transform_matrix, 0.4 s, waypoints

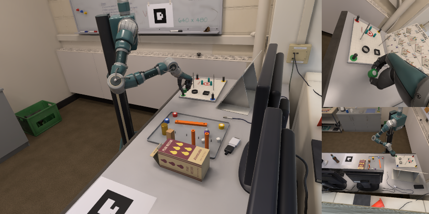R 369 -271 841, 0 -1 -100, 87 49 0, 22, tips 15 28 124, 24 65 126, 6 64 125, -10 43 56, -22 42 50. Base. Camera 174 -1490 1420, 2 87 -49, 99 -8 -10
matrix: -0.487 0.873 0.002 0.369 0.873 0.487 -0.012 -0.271 -0.012 -0.004 -1.000 0.841; gripper: 0.022; thumb: 0.015 0.028 0.124; index: 0.024 0.065 0.126; middle: 0.006 0.064 0.125; ring: -0.010 0.043 0.056; little: -0.022 0.042 0.050
base: 0.000 0.000 0.000

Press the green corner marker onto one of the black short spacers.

matrix: -0.681 0.732 0.003 0.375 0.732 0.681 -0.006 -0.183 -0.006 -0.001 -1.000 0.840; gripper: 0.007; thumb: 0.017 0.044 0.119; index: 0.022 0.056 0.123; middle: 0.006 0.057 0.122
